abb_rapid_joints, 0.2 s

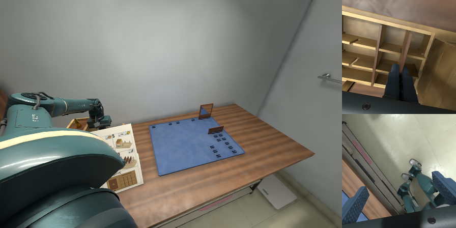R joints -19 130 36 113 -51 85 90, 370 -278 420, -1 -1 -100, -76 -65 1, 110. L joints 63 89 -97 55 -69 62 12, 264 726 98, 0 0 -100, -78 62 0, 3. Torso joints 456. Base. Head 40 34. Camera 97 57 623, 63 53 -56, 64 -77 0
T_ROB_R: MoveAbsJ [-19.0,129.9,35.8,113.1,-51.5,85.4,90.3], vmax, fine, tool0;
T_ROB_R: g_MoveTo 110.0;
T_ROB_L: MoveAbsJ [63.0,89.5,-97.4,54.9,-68.7,62.1,11.8], vmax, fine, tool0;
T_ROB_L: g_MoveTo 2.9;
Set_torso [456.1];
Set_base [0.0,0.0,0.0];
Set_head [40.0,34.0];

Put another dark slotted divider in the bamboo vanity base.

T_ROB_L: MoveAbsJ [62.3,88.9,-97.8,54.4,-67.9,61.3,11.5], vmax, fine, tool0;
T_ROB_L: g_MoveTo 0.0;
Set_base [0.1,-0.1,0.0];
